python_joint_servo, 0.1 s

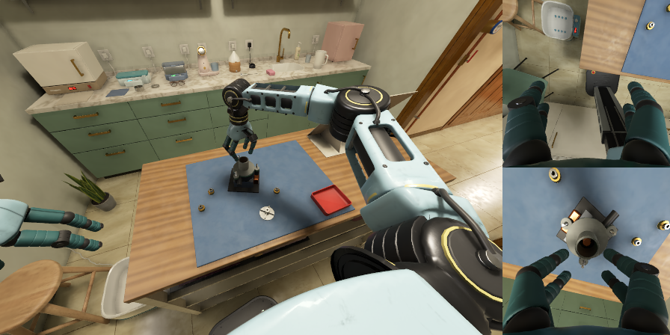R joints 100 38 -104 75 -81 84 117, 568 -232 160, 1 0 -100, -15 99 0, 47, tips 19 -32 131, 19 32 131, -19 31 131, -19 -32 131. L joints 130 63 -104 126 -63 98 -27, 353 213 296, 0 0 -100, 0 -100 0, 112, tips 19 66 131, 19 -66 131, -19 -66 131, -19 66 131. Torso joints 744. Base. Head -28 47. Camera 125 -38 585, 60 -33 -73, -47 -88 0
right.servo_j([1.744, 0.667, -1.814, 1.308, -1.410, 1.470, 2.039])
right.gripper.move(0.047)
right.move_thumb(0.019, -0.032, 0.131)
right.move_index(0.019, 0.032, 0.131)
right.move_middle(-0.019, 0.031, 0.131)
right.move_ring(-0.019, -0.032, 0.131)
left.servo_j([2.269, 1.098, -1.809, 2.196, -1.092, 1.704, -0.478])
left.gripper.move(0.112)
left.move_thumb(0.019, 0.066, 0.131)
left.move_index(0.019, -0.066, 0.131)
left.move_middle(-0.019, -0.066, 0.131)
left.move_ring(-0.019, 0.066, 0.131)
torso.move(0.744)
base.move(0.000, 0.000, 0.000)
head.move(-0.494, 0.812)

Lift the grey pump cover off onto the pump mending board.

right.servo_j([1.741, 0.663, -1.814, 1.303, -1.411, 1.469, 2.040])
right.move_thumb(0.019, -0.031, 0.131)
head.move(-0.491, 0.812)
